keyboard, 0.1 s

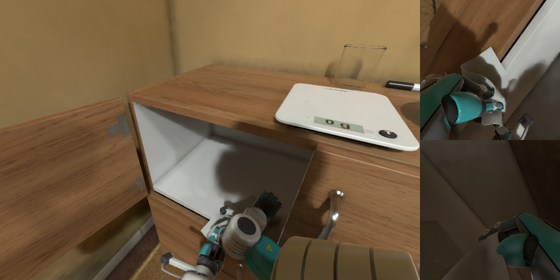R 150 399 305, 41 79 46, 53 -62 59, 0, tips 9 31 80, 13 36 83, 2 36 82, -8 30 80, -18 32 72. L 16 402 232, 41 -31 86, -5 -95 -31, 0, tips 10 -29 83, 14 -35 83, 3 -30 83, -8 -28 80, -18 -30 72. Head -60 33. Camera 939, 0 55 84, 100 0 0

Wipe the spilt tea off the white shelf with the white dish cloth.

-
